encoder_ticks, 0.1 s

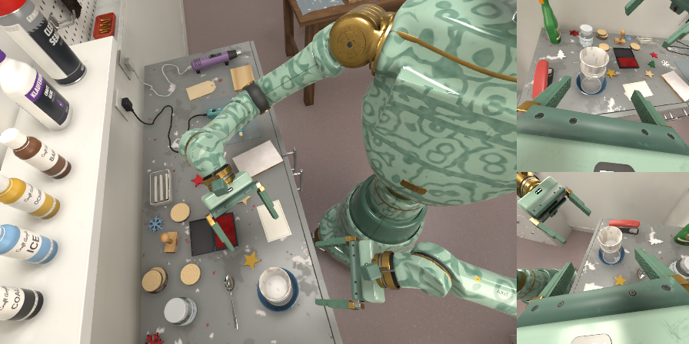R joints 22 46 -3 108 -120 98 -78, 460 -263 229, 30 72 -63, 94 -34 6, 110. L joints 47 21 -66 109 50 -56 -150, 449 -92 176, 41 -75 -52, -88 -47 -2, 110. Torso joints 417. Camera 568 -83 833, -34 -36 -87, -55 82 -12
2298,2573,2016,3273,683,3167,1157,110,2586,2285,1295,3289,2621,1408,338,110,417

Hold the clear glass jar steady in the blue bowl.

2463,2530,1840,3161,622,3214,1122,110,2569,2256,1287,3190,2588,1481,291,110,418
